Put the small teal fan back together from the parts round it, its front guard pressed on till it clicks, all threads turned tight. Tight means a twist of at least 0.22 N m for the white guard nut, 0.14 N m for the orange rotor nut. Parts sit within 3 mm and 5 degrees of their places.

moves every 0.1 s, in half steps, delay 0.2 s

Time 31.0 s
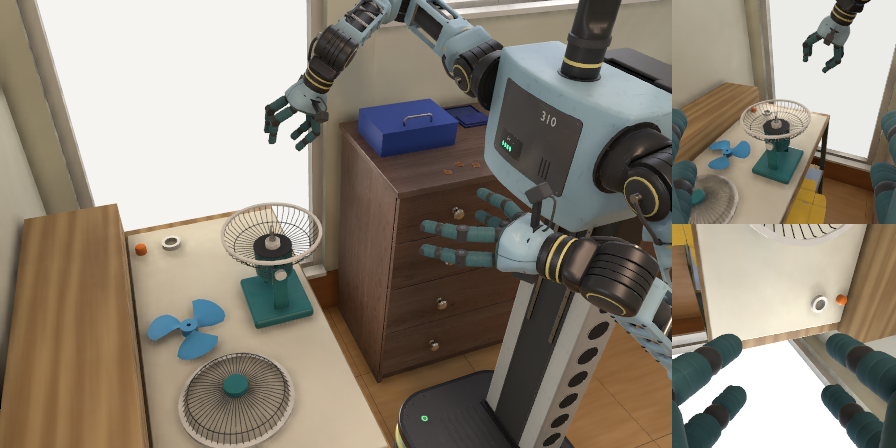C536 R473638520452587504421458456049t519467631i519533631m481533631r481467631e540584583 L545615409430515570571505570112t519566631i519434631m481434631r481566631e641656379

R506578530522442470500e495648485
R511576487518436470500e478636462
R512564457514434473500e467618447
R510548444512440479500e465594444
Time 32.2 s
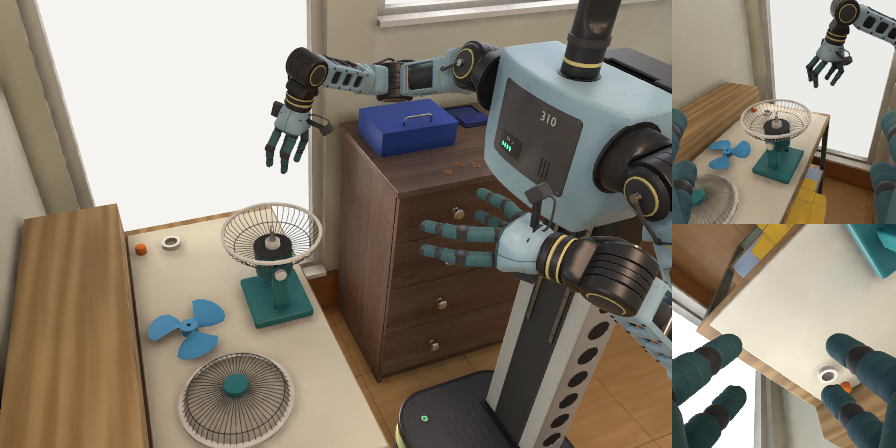C536 R472658526475597500464490407049t519467631i519533631m481533631r481467631e537631576 L545615409430515570571505570112t519566631i519434631m481434631r481566631e641656379

B502498501
B509492504
B520483509
B531474513
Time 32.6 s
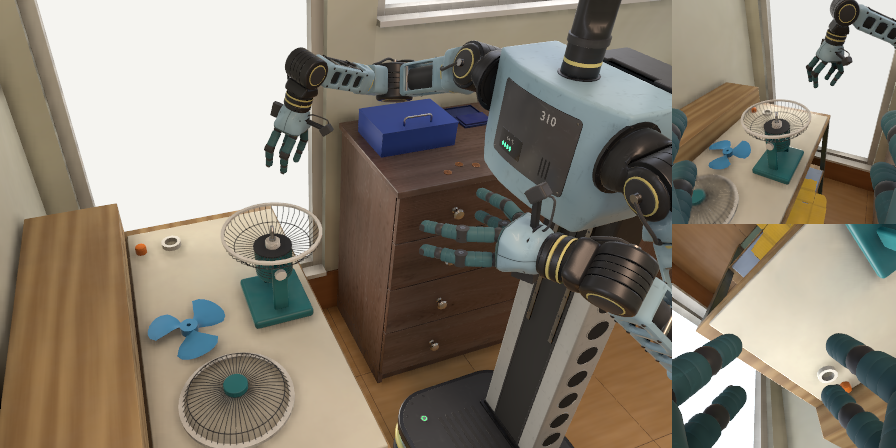C536 R471658526475597500464491407049t519467631i519533631m481533631r481467631e537631576 L545615408430515570571505570112t519566631i519434631m481434631r481566631e640656380

B540467517
B545462519
B547461520
B546462520
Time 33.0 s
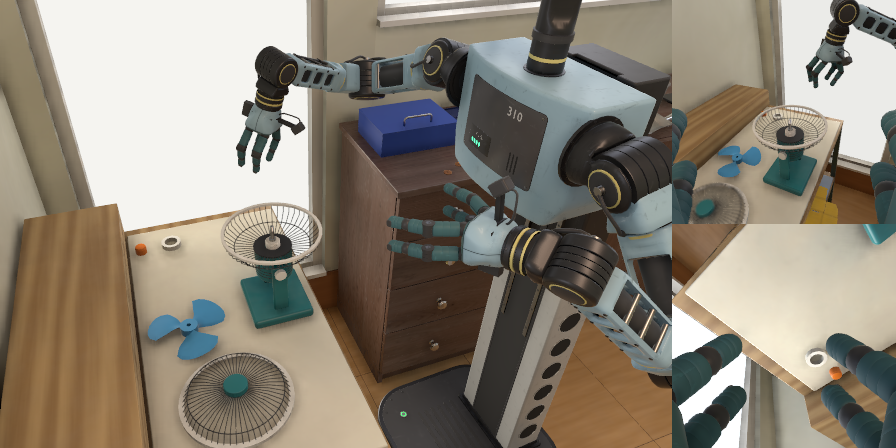C536 R452658526475597499468491406049t519467631i519533631m481533631r481467631e519631578 L530615411427515567568505573112t519566631i519434631m481434631r481566631e629656385

B542465518
B535471515
B526479511
B515488507
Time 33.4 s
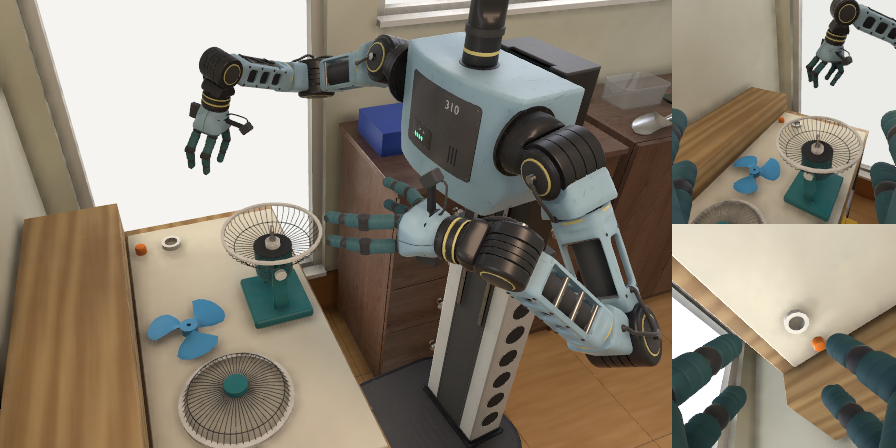C536 R426659524476597497473491404049t519467631i519533631m481533631r481467631e489631580 L510615414423515563564504577112t519566631i519434631m481434631r481566631e611656394

hold
hold
hold
hold
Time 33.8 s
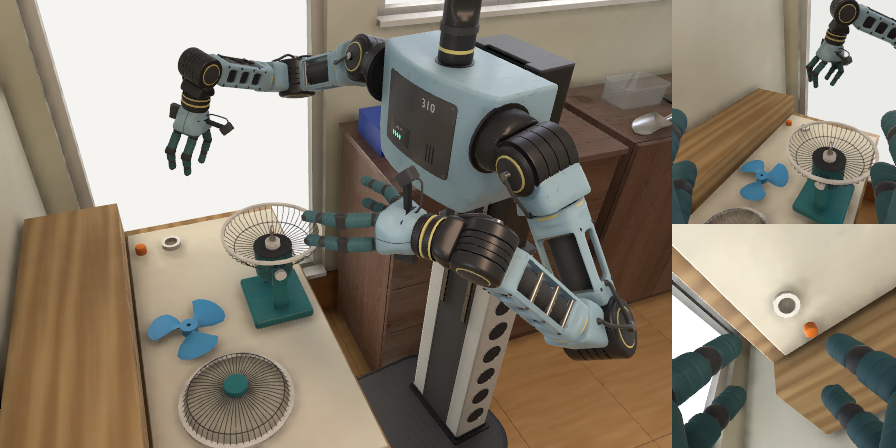C536 R418659523476597497475491404049t519467631i519533631m481533631r481467631e478631580 L504615414422515561562504578112t519566631i519434631m481434631r481566631e604656397

hold
hold
hold
hold
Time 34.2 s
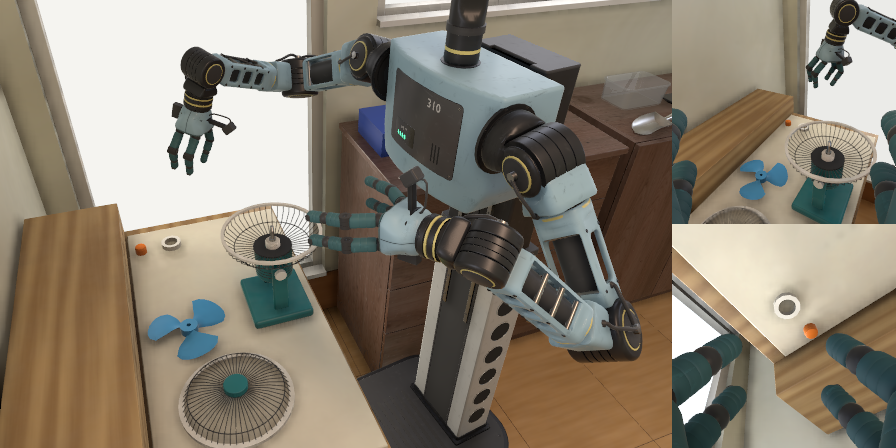C536 R419658523475597497475491404049t519467631i519533631m481533631r481467631e478631580 L505615414422515561562504578112t519566631i519434631m481434631r481566631e604656396

hold
hold
hold
R496510500503492499500
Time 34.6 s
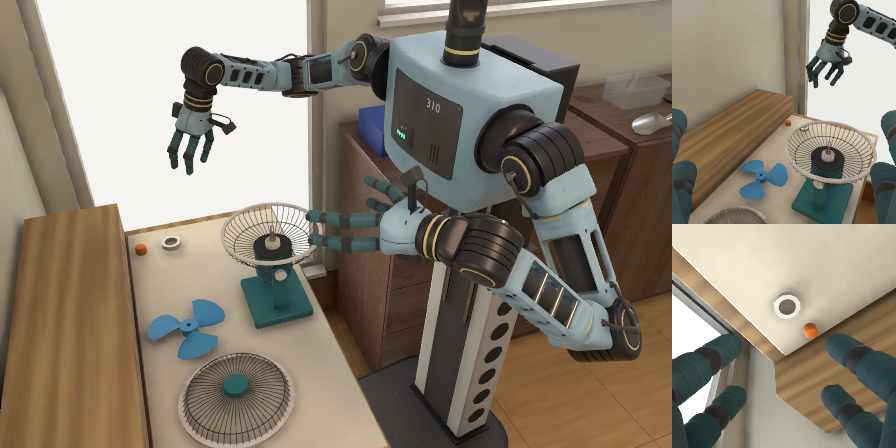C536 R419658523475597497475491404049t519467631i519533631m481533631r481467631e478631580 L505615414422515561562505578112t519566631i519434631m481434631r481566631e604656397

R492522499505480498500
R484544498509460493500
R474564496514444490500
R467580496515430489500
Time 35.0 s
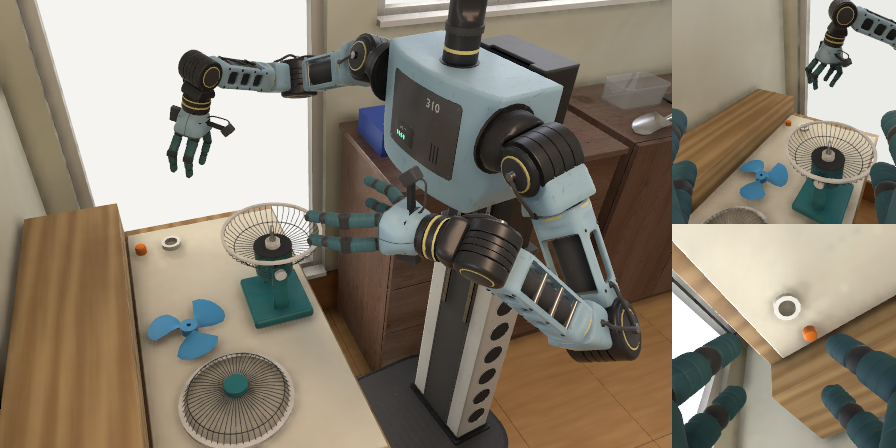C536 R418661523477597497481493402049t519467631i519533631m481533631r481467631e478631580 L505615414422515561562505578112t519566631i519434631m481434631r481566631e604656397

R463588497515422489500
R461592496513418488500
R461592496513416488500
R462592494511416489500
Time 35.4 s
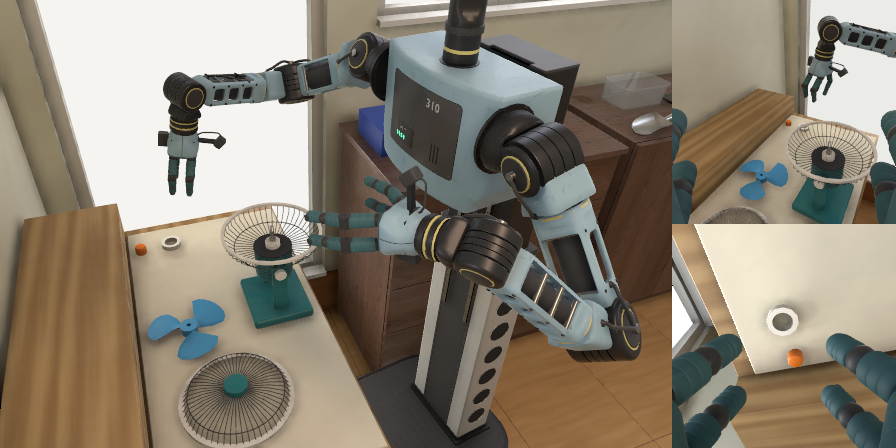C536 R412674522485599498521501402049t519467631i519533631m481533631r481467631e475633576 L505615414422515561562504578112t519566631i519434631m481434631r481566631e604656397

R462592494509416488500
R463590495507418488500
R465584495506424489500
R474566496503440493500
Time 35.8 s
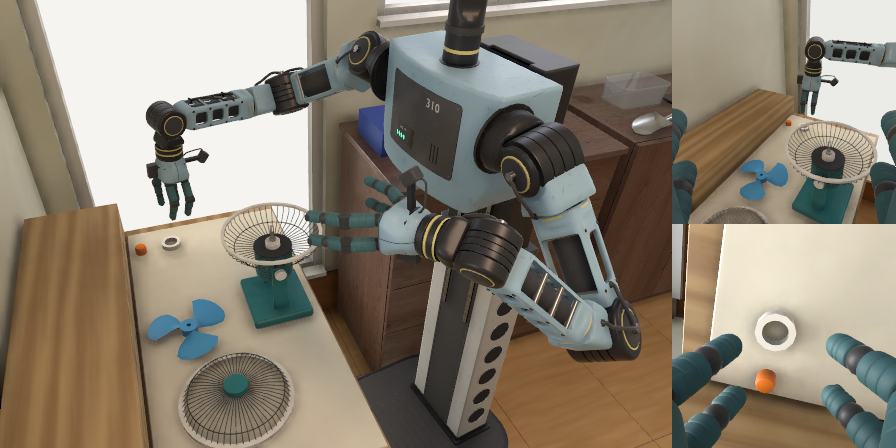C536 R405690521494600499565503424049t519467631i519533631m481533631r481467631e471636568 L505615414422515561562505578112t519566631i519434631m481434631r481566631e604656397

R482546497502458494500
R492524499501476498500
R497510501
hold
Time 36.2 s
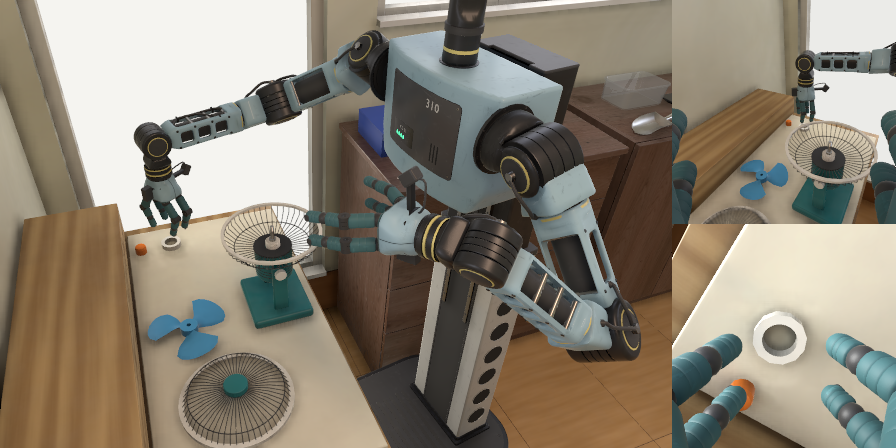C536 R401701520501600499587499450049t519467631i519533631m481533631r481467631e467638558 L505615414422515561562504578112t519566631i519434631m481434631r481566631e604656397

hold
hold
R500510500i500499500m500499500
R500524500t500504499i500493499m500493499r500507499
R500544500t500502500i500498500m500498500r500502500
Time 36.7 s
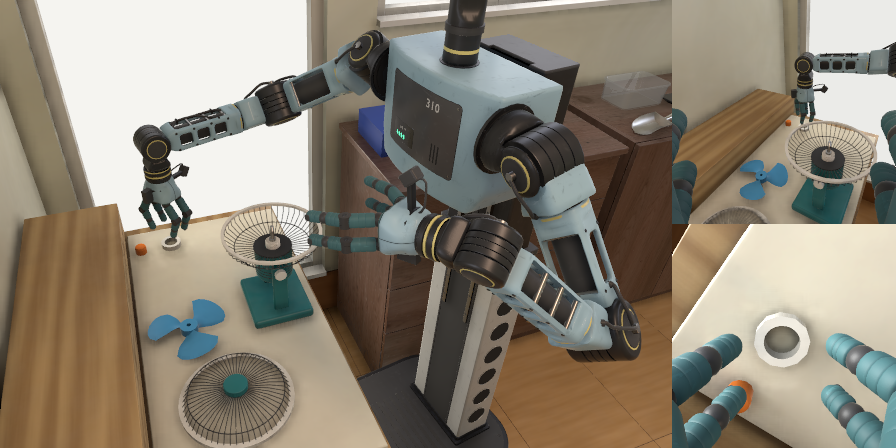C536 R400702520500600500588500453049t519467631i519533631m481533631r481467631e467638557 L505615414422515561562505578112t519566631i519434631m481434631r481566631e604656397

R501556503t500506499i500491499m500491499r500509499
R501554503501500503500t500500501i500501501m500502501r500499501
R502542501
R502524501
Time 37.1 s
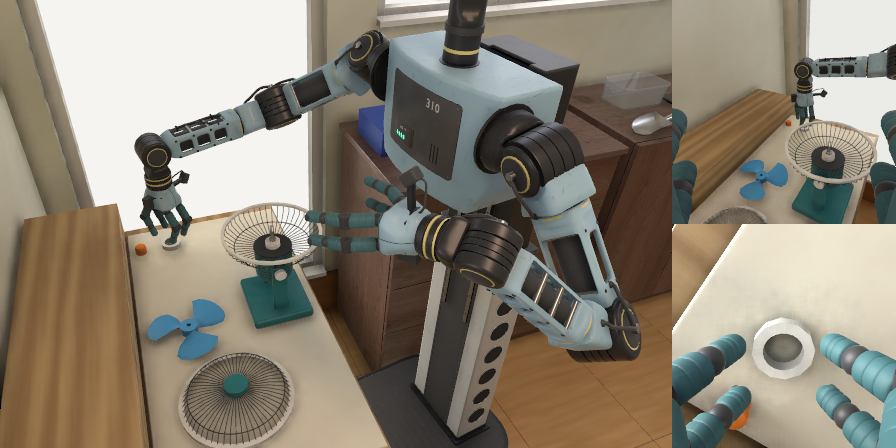C536 R400709520500600500588499453042t519471630i519529631m481528631r481471630e467640555 L505615414422515561562505578112t519566631i519434631m481434631r481566631e604656397

Ri500502500m500502500
hold
Rt500506500i500494500m500494500r500505500
Ri500495500
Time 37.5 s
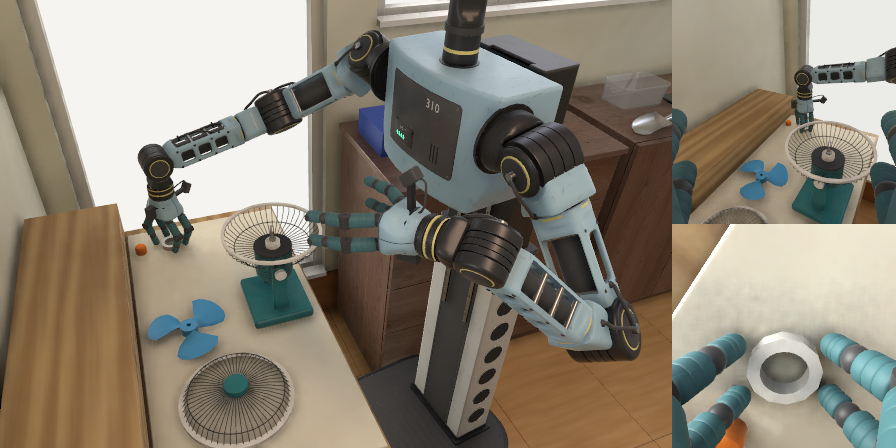C536 R400714520500600500588500453044t519470631i519530631m481530632r481470631e468641553 L505615414422515561562505578112t519566631i519434631m481434631r481566631e604656397

Rt500506500i500495500r500506500
Rt500506500i500494500m500494500r500506500
Rt500506500i500494500m500494500r500506500
Rt500501500i500499500m500499500r500506500
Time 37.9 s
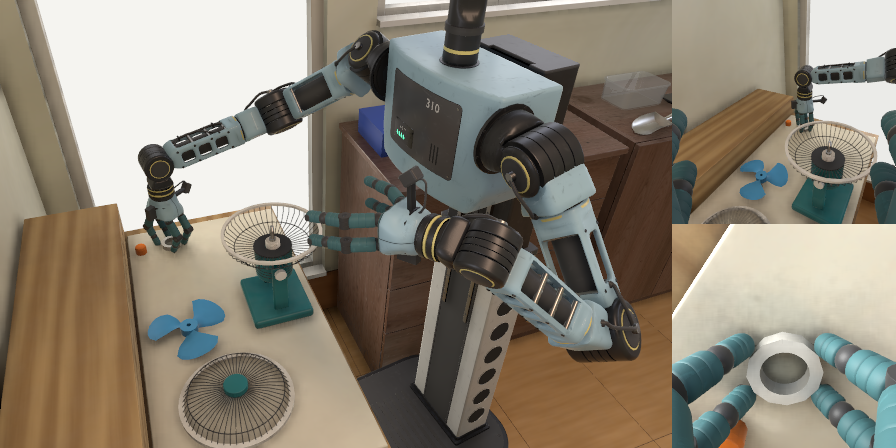C536 R400714520499600500588501453034t519475631i519526631m481525632r481474631e468641553 L505615414422515561562504578112t519566631i519434631m481434631r481566631e604656397

Rt500504498i500494498m500494498r500505498
Rt500510496i500485495m500484495r500513495
Rt500516494i500476491m500476491r500521492
Rt500516494i500475490m500475490r500523491
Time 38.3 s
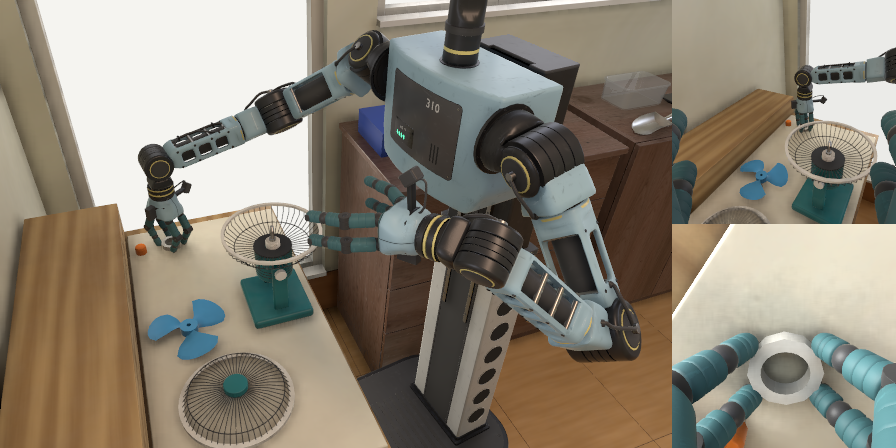C536 R400714521499600500588501453030t519477632i519524632m481524632r481478632e468641553 L505615414422515561562505578112t519566631i519434631m481434631r481566631e604656397

hold
R502490501t499515495i500476491
R502480501
R502458501
R502440501
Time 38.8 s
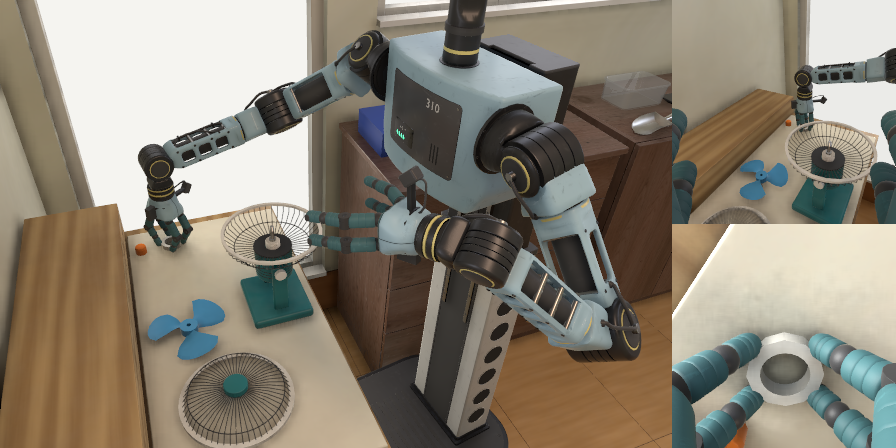C536 R400714521499600500588501453027t519479630i519523631m481523631r481479631e468641553 L505615414422515561562505578112t519566631i519434631m481434631r481566631e604656397

R502426501
R504426501
R504440501
R502456501
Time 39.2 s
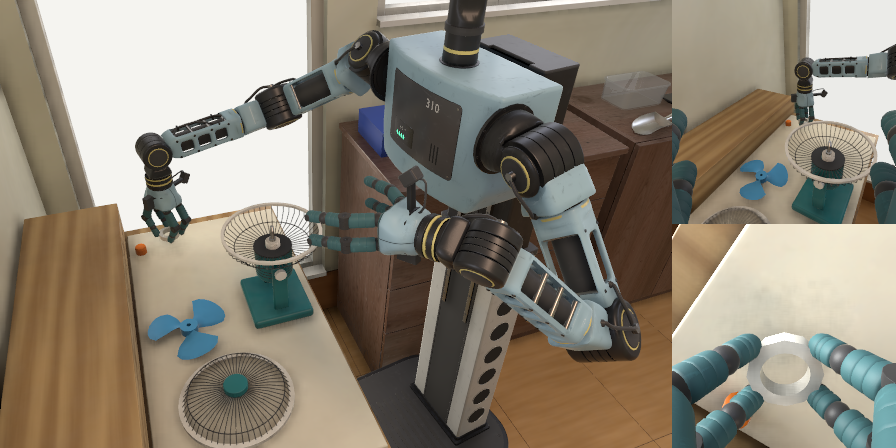C536 R400705520499600500588501453027t519479630i519523631m481523631r481479631e467639556 L505615414422515561562505578112t519566631i519434631m481434631r481566631e604656397

hold
hold
R503496499
hold
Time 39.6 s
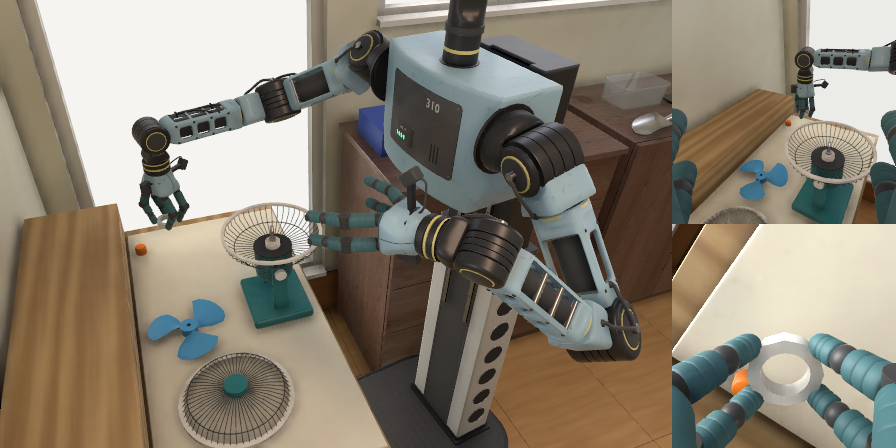C536 R400697521499600500588501453027t519479630i519523631m481523631r481479631e467637559 L505615414422515561562505578112t519566631i519434631m481434631r481566631e604656397

hold
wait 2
R510492497500494500500
R519482490500486500500
R536466477500474500500
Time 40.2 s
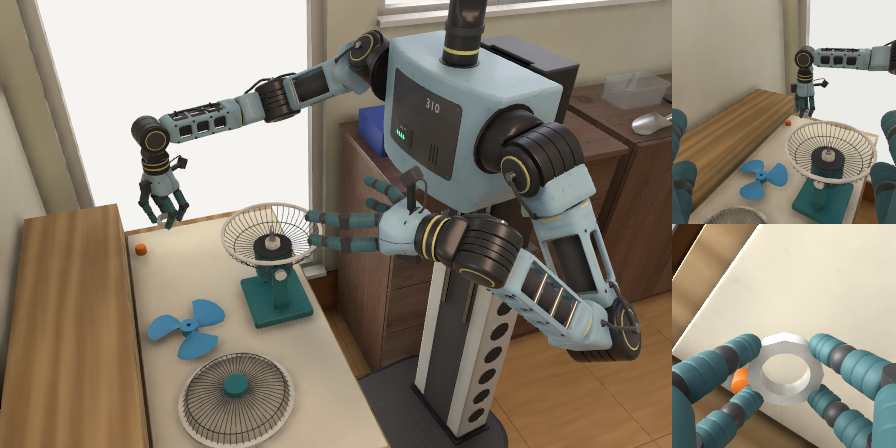C536 R400697520499600500588501453027t519479630i519523631m481523631r481479631e467637559 L505615414422515561562505578112t519566631i519434631m481434631r481566631e604656397

R554448465501460498500
R571430452501446498500
R588416441501434498500
R597408436500426500500
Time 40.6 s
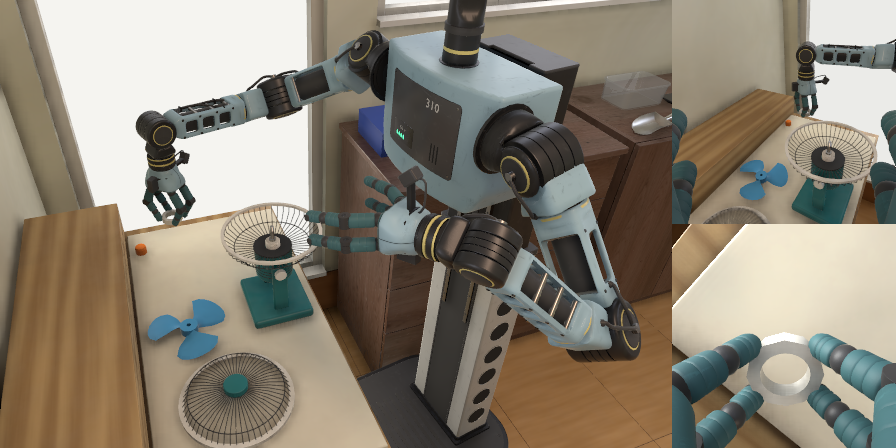C536 R406691516499600500595501468027t519479630i519523631m481523631r481479631e468636562 L505615414422515561562505578112t519566631i519434631m481434631r481566631e604656397

R602404434501424498500
R603402432501422498500e485470501
R601400431499422497500e474450496
R603402430499420497500e465432491
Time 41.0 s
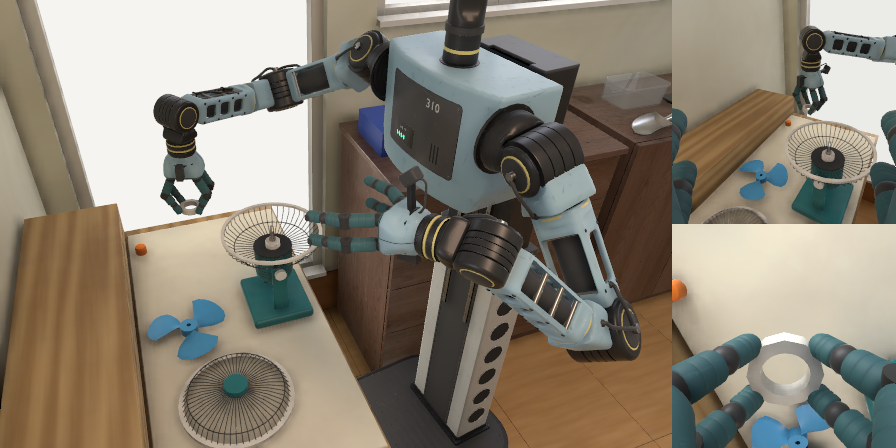C536 R422675506499600501600501510027t519479630i519523631m481523631r481479631e468633566 L505615414422515561562505578112t519566631i519434631m481434631r481566631e604656397

R605406431500420496500e461426483
R611422426501416496500e462434471
R616440424501414496500e463442456
R621470422501412498500e467460445
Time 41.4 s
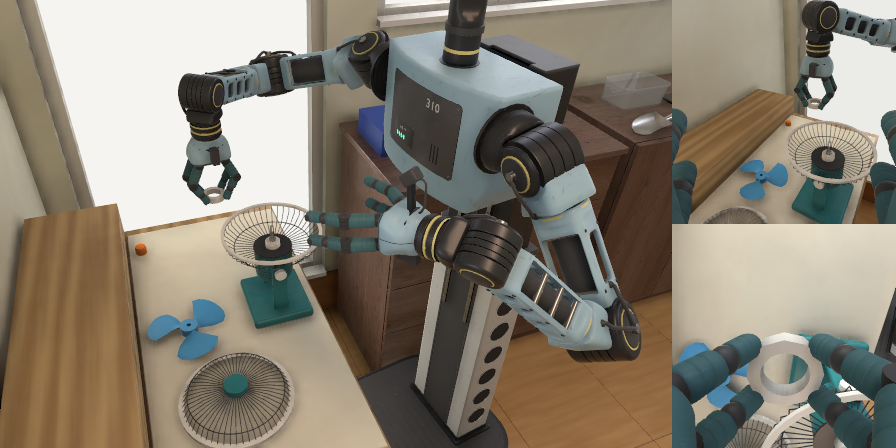C536 R439659494499600500585501553027t519479630i519523631m481523631r481479631e463624565 L505615414422515561562504578112t519566631i519434631m481434631r481566631e604656397

R619498423499412497500e473486434
R607522431499422497500e481506431
R588536441499434497500
R565536458499452497500
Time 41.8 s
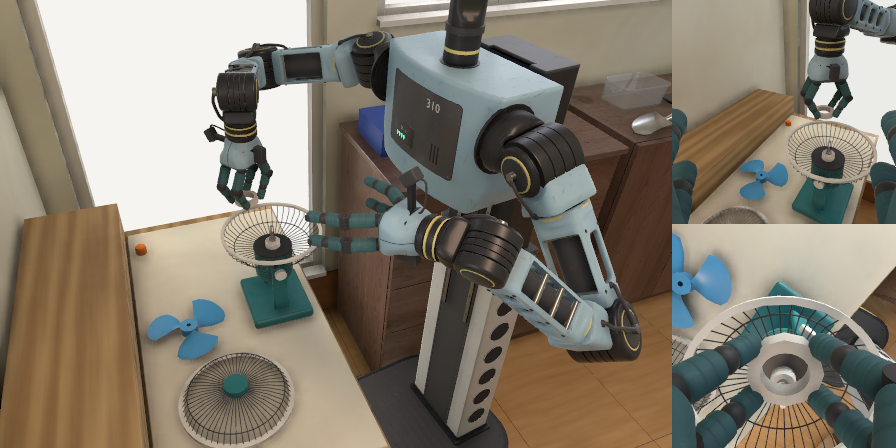C536 R459655481499600501548500588027t519479630i519523631m481523631r481479631e458616556 L505615414422515561562504578112t519566631i519434631m481434631r481566631e604656397

R542528473499468497500
R524514488
R510506495
hold
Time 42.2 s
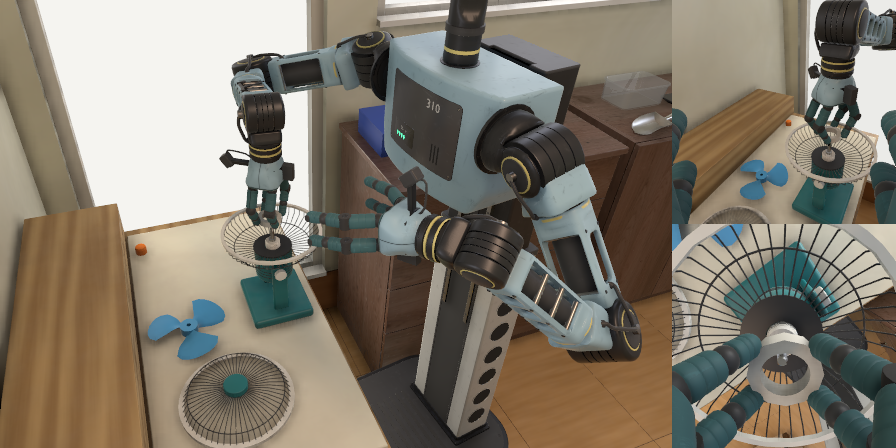C536 R470661474500600501522499597027t519479630i519523631m481523631r481479631e456619548 L505615414422515561562504578112t519566631i519434631m481434631r481566631e604656397

hold
hold
R501508503
R501518503
R501532503
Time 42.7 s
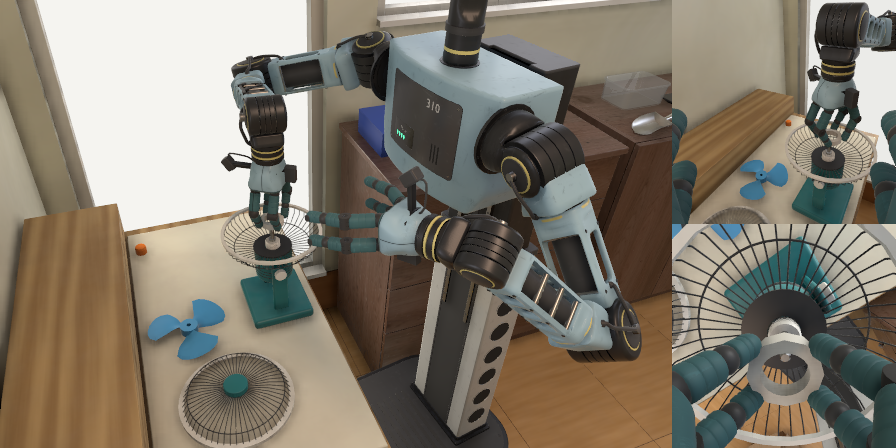C536 R470661473500600500521500598027t519479630i519523631m481523631r481479631e456620547 L505615414422515561562504578112t519566631i519434631m481434631r481566631e604656397

R499540502497498501500
R499542502
R499540502
R501534503
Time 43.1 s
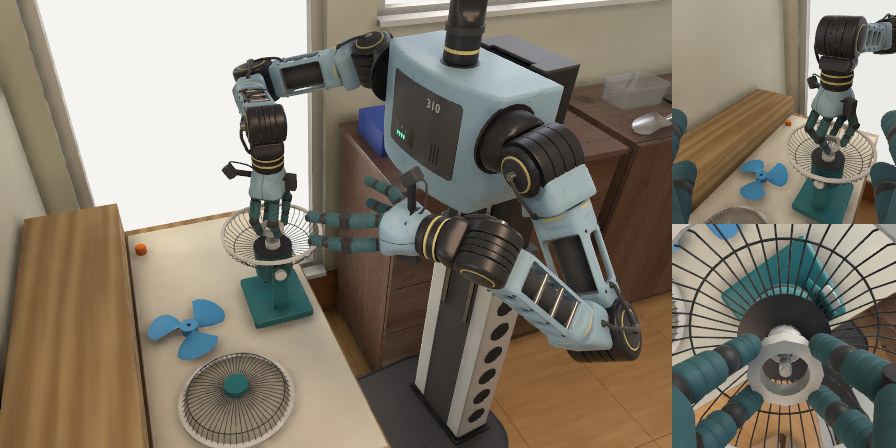C536 R470667473500600500521500598027t519479630i519523631m481523631r481479631e457622547 L505615414422515561562504578112t519566631i519434631m481434631r481566631e604656397

R501526503
R502520501500500500500
R502514501
R502510501
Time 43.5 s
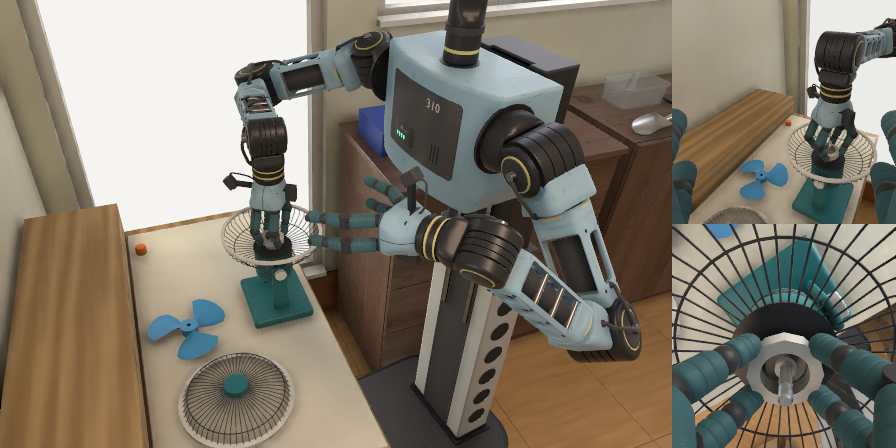C536 R470672473500600499520501598027t519479630i519523631m481523631r481479631e458624549 L505615414422515561562504578112t519566631i519434631m481434631r481566631e604656397

hold
hold
hold
R502502501500548500500
R502502501500598500500t499514496
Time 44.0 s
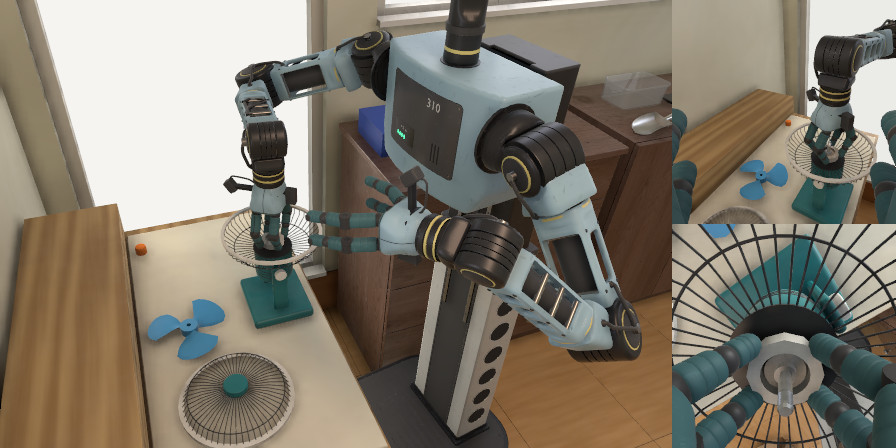C536 R470674473500600500520500598027t519479630i519523631m481523631r481479631e458625549 L505615414422515561562505578112t519566631i519434631m481434631r481566631e604656397

R502502501500636500500
R502502501500648500500
R502502501500652500500
R502502501500652500500
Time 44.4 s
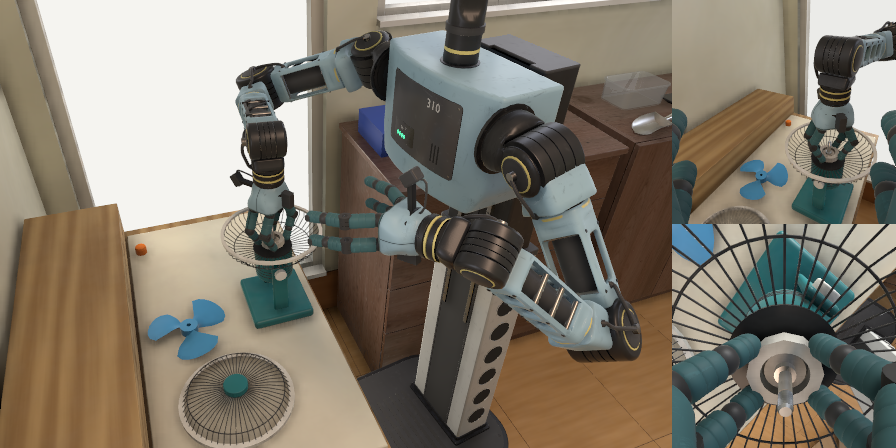C536 R470674473500600500550500586027t519479631i519522631m481523631r481479631e459626548 L505615414422515561562504578112t519566631i519434631m481434631r481566631e604656397

R502502501500652500500
R502502501500652500500
R502502501500652500500
R502502501500652500500e501504496
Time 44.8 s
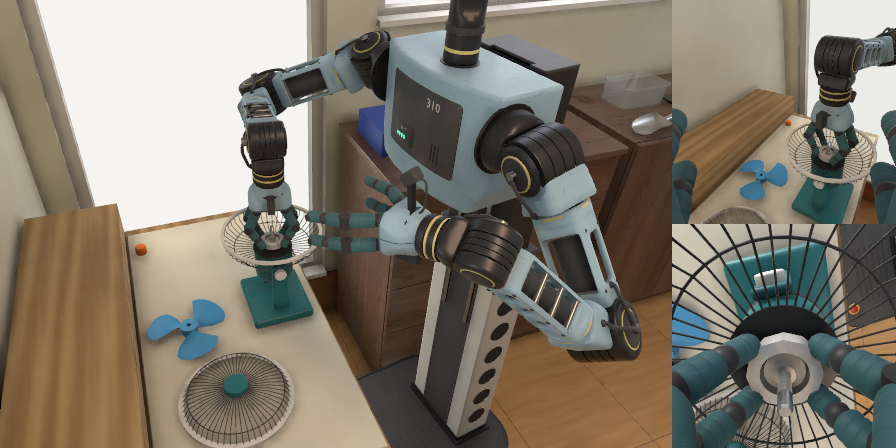C536 R470674473500600500600500506027t519478631i519522631m481523631r481479631e460630548 L505615414422515561562505578112t519566631i519434631m481434631r481566631e604656397

R503502499500652500500
R503502499500652500500
R503502499500652500500e499500497
R503502499500652500500
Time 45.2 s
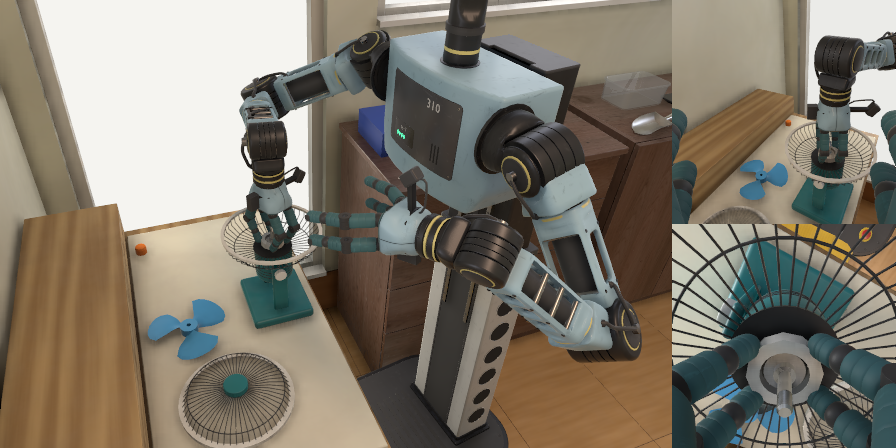C536 R470674473500600500568500426027t519478631i519522631m481522631r481479631e461632548 L505615414422515561562505578112t519566631i519434631m481434631r481566631e604656397

R502502501500652500500e500500500
R502502501500652500500e499498502
R502502501498654499500
R500502500498654499500e502502501
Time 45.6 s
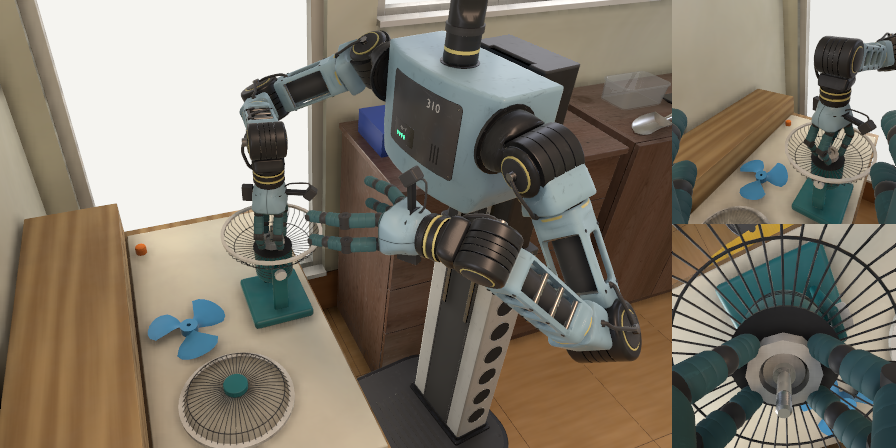C536 R470674473500600501486501401027t519478631i519522631m481522631r481479631e461633548 L505615414422515561562505578112t519566631i519434631m481434631r481566631e604656396

R500502500498652499500e500498500
R500502500500652500500
R500502500500652500500e501500498
R500502500500652500500e500500500
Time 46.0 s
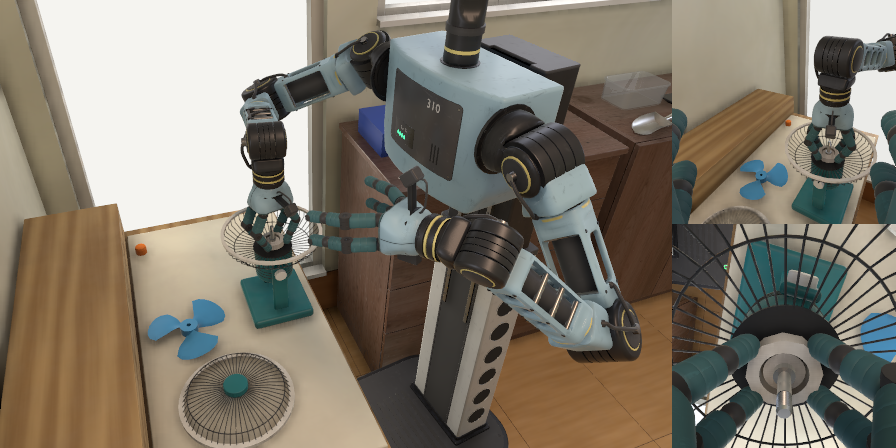C536 R470674473500600500414500449027t519478631i519522631m481522631r481479631e461633548 L505615414422515561562505578112t519566631i519434631m481434631r481566631e604656397

R502502501500652500500
R502502501500644500500t500511497i500483494m500481494r500517494
R502500501500604500500t500504499i500494498m500494498r500506498
Rt500499500i500501500m500501500r500499500
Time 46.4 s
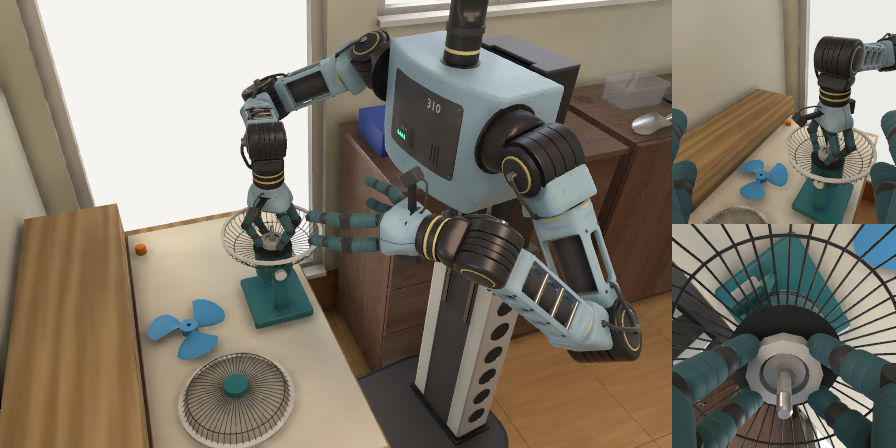C536 R470674473500600500406500534027t519478631i519522631m481522631r481479631e461633548 L505615414422515561562505578112t519566631i519434631m481434631r481566631e604656396

Rt500497500i500503500m500503500r500497500
R500498500t500495500i500504500m500504500r500495500
Rt500493500i500506500m500506500r500493500
Rt500495500
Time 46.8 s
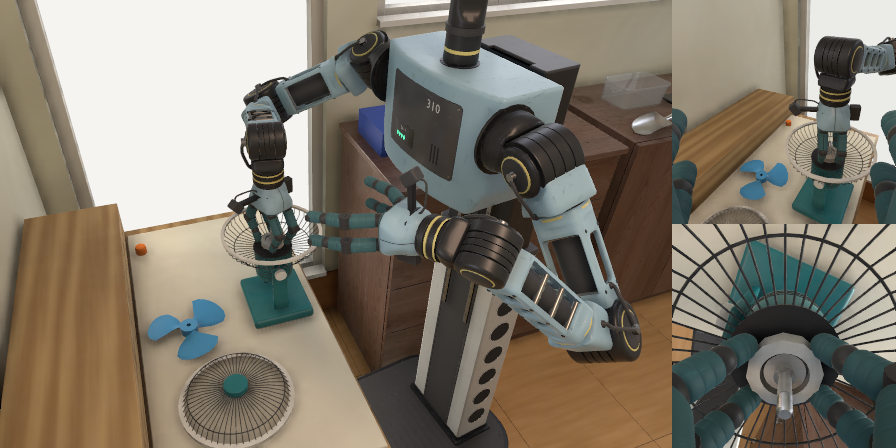C536 R470674473501600500430500572031t519476631i519524631m481525631r481477631e462635548 L505615414422515561562504578112t519566631i519434631m481434631r481566631e604656396

Rt500498500i500503500m500502500r500497500
hold
R501500503500474500500
R501500503500428500500e492482503
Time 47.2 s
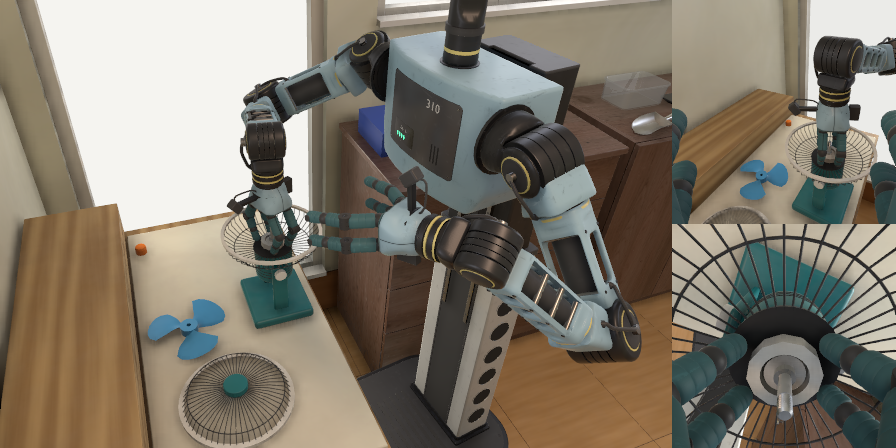C536 R470674473500600500430500572043t519470631i519529631m481530631r481471631e462635547 L505615414422515561562504578112t519566631i519434631m481434631r481566631e604656397

R501500503499384502500
R502498501498360499500
R502498501498352499500
R502498501498350499500
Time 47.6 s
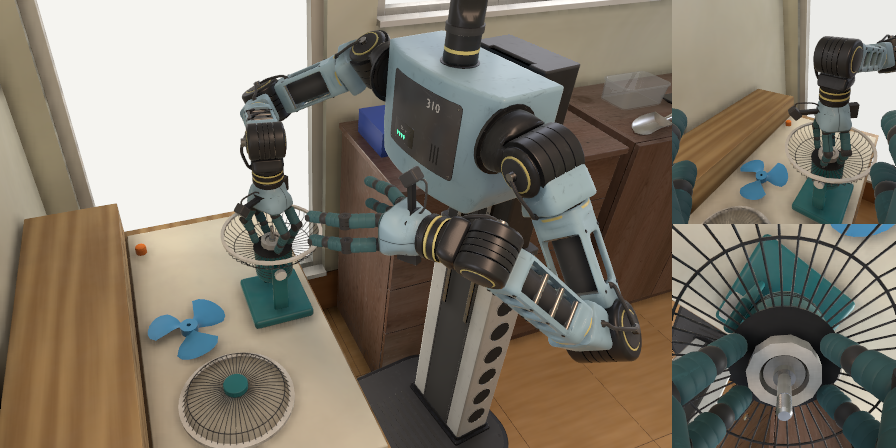C536 R470674473500600500411500545043t519470631i519530631m481530631r481471631e461633548 L505615414422515561562504578112t519566631i519434631m481434631r481566631e604656397

R501500503500350500500
R501498503500350500500
R501500503500350500500e489474500
R501498503500350500500
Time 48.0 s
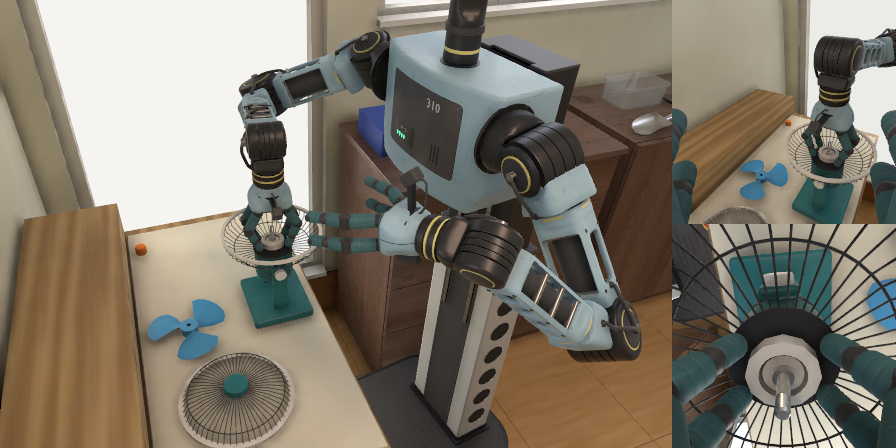C536 R470674473501600500408500461043t519470631i519530631m481530631r481471631e460630548 L505615414422515561562504578112t519566631i519434631m481434631r481566631e604656397

R502498501498350499500
R502498501498350499500
R502500501500350500500
R501500503500348500500
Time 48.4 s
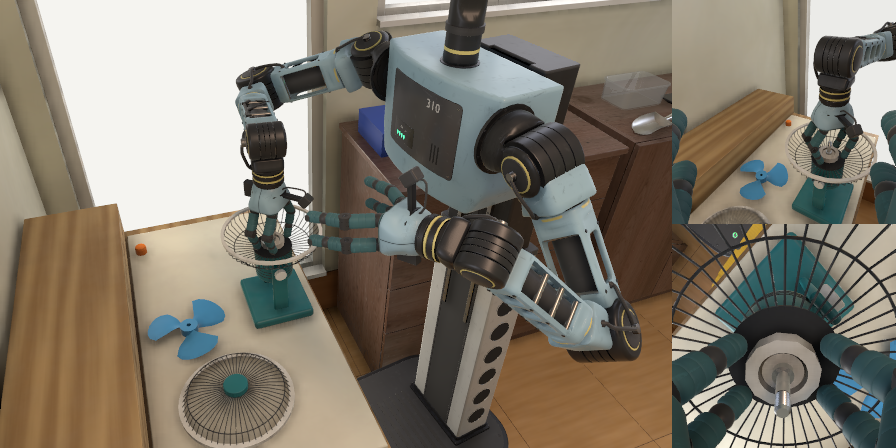C536 R470674473500600500472500404043t519470631i519530631m481530631r481471631e458626548 L505615414422515561562504578112t519566631i519434631m481434631r481566631e604656397

R501498503500348500500
R502498501500350500500
R502498501500350500500e493478497
R501500503500350500500
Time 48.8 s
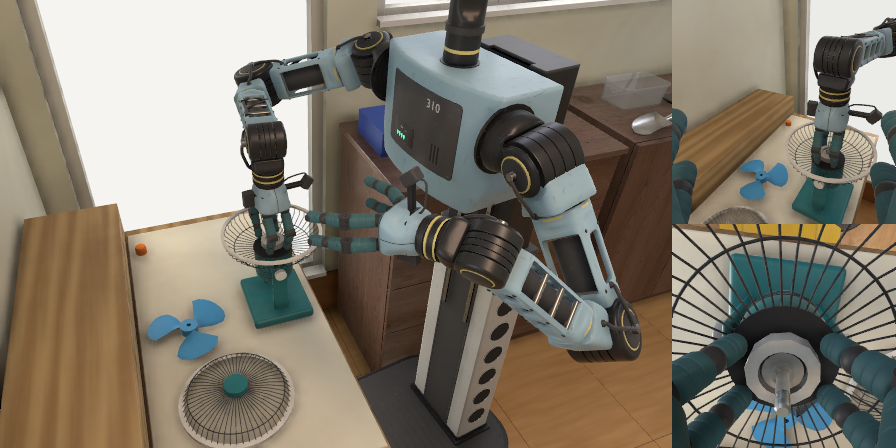C536 R470674473501600500557500418043t519470631i519530631m481530631r481471631e458623548 L505615414422515561562504578112t519566631i519434631m481434631r481566631e604656397

R501498503500350500500
R501498503500350500500
R501498503500350500500
R502500501498350499500
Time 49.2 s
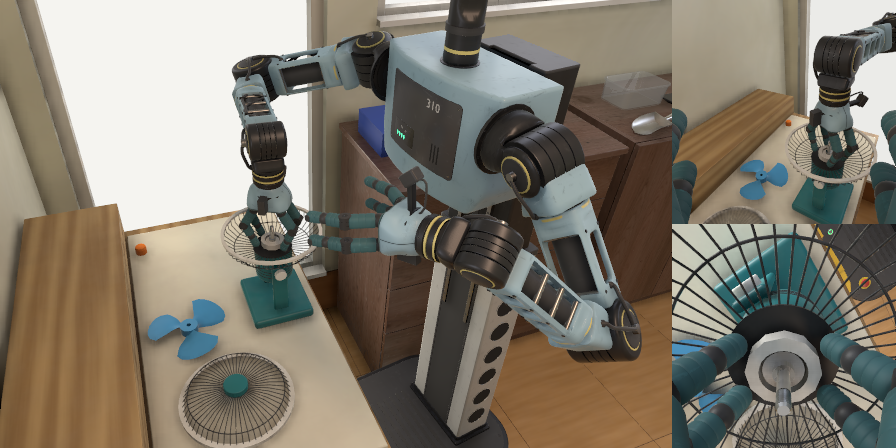C536 R470674473500600501598500481043t519470631i519530631m481530631r481471631e457620548 L505615414422515561562504578112t519566631i519434631m481434631r481566631e604656397

R502500501498348499500t500505500i500495500m500495500r500505500
R502500501498348499500e496482500
R501498503499376502500t500505500i500495500m500495500r500505500
R501498503499424502500t500505500i500498500m500495500r500505500
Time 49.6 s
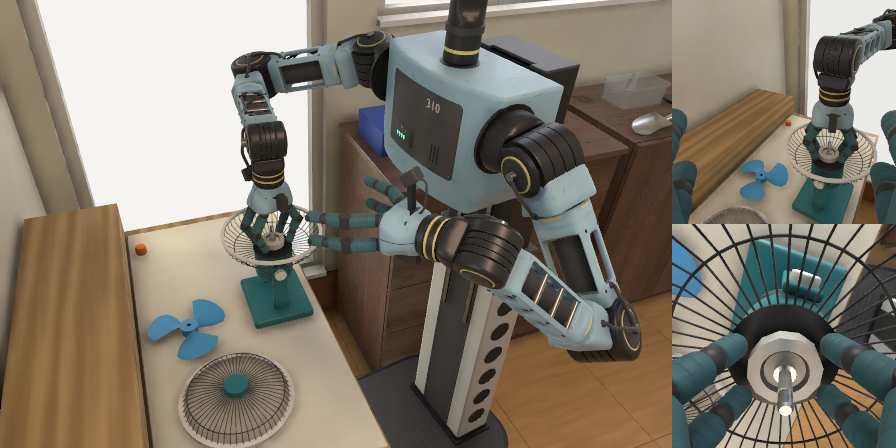C536 R470674473500600500570500572041t519472631i519529631m481529631r481471631e456618548 L505615414422515561562504578112t519566631i519434631m481434631r481566631e604656397

Rt500505500i500501500m500495500r500505500
R501498503500490500500t500502500m500500499r500505500
R501500503500524500500t500499500m500501500r500505500
R501504503500572500500t500504499i500495499m500495499r500503499
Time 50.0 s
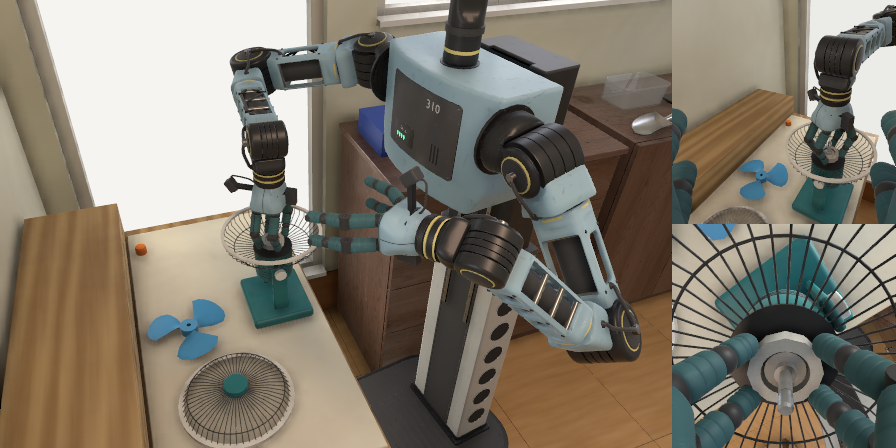C536 R470674473500600500522500597031t519477631i519525631m481524631r481477631e456616548 L505615414422515561562504578112t519566631i519434631m481434631r481566631e604656396

R501504503500614500500t500510497i500486496m500484496r500511496
R499504502500638500500t500515495i500480494m500478493r500518493
R499502502500646500500t499516494i500478492m500478491r500521491
R501502503500648500500
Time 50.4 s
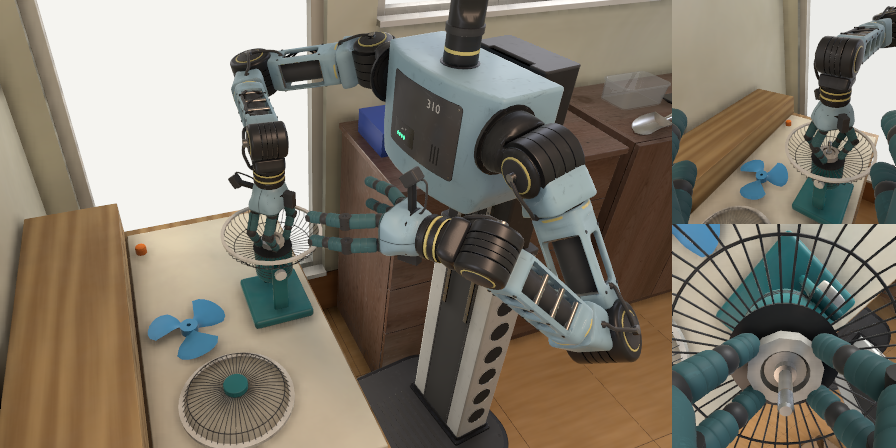C536 R470674473500600500542500591030t519478631i519524631m481522631r481480631e456617548 L505615414422515561562504578112t519566631i519434631m481434631r481566631e604656396

R501502503500648500500e503510497
R501500503500648500500t499514495r500519492
R501500503500648500500i500480493m500480492
R504500501500650500500
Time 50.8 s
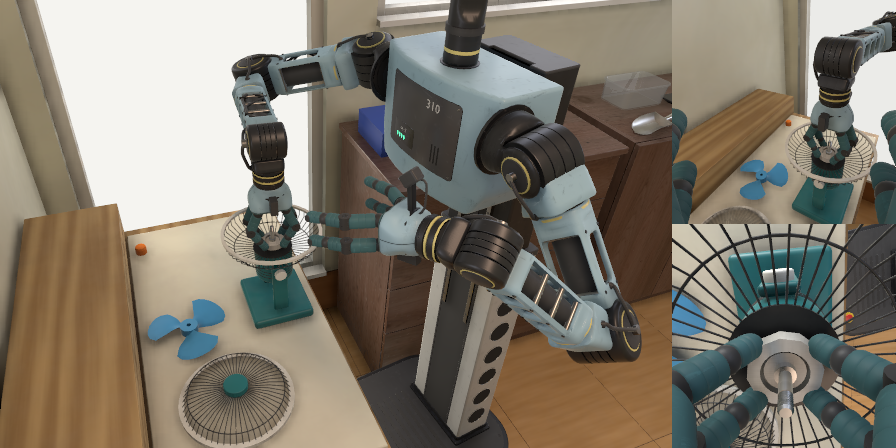C536 R470674473500600500598500518026t519480630i519522630m481520630r481482630e456620548 L505615414422515561562504578112t519566631i519434631m481434631r481566631e604656397

R504500501500650500500
R504500501500648500500
R504500501500648500500
R504500500500648500500
